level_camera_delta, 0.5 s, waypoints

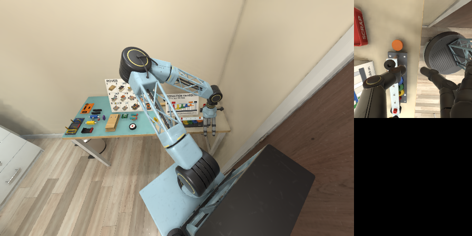R 227 733 576, 1 100 1, 4 1 -100, 35, tips 0 -30 176, 30 125 156, 0 29 178, -30 125 157. Base. Camera 1635, 0 77 64, 100 0 0

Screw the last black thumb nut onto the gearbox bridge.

R503500552499500500501t500498500i500501500m500500500r500500500 B500500501
